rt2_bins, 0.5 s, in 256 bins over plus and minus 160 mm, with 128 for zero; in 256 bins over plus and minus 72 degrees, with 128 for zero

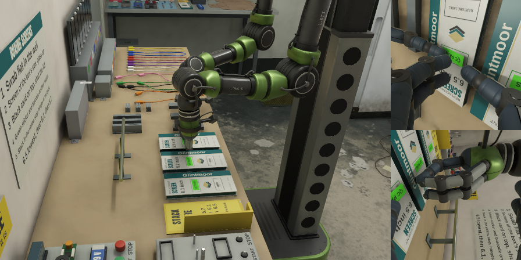R 435 164 901, 22 97 -7, 1 7 100, 126, tips 0 -76 145, 12 75 146, -12 74 147. L 438 220 856, -4 -61 -79, -6 79 -61, 11, tips 0 14 146, 12 -14 147, -12 -14 147. Base. Camera 590 1213 1463, -15 -85 -50, -99 15 5

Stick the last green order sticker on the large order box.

0 128 141 139 128 128 128 0 128 128 128 128 128 128 128 128 128 142 134 138 118 124 141 229 128 128 128 128 128 128 128 128 128 128 128 128
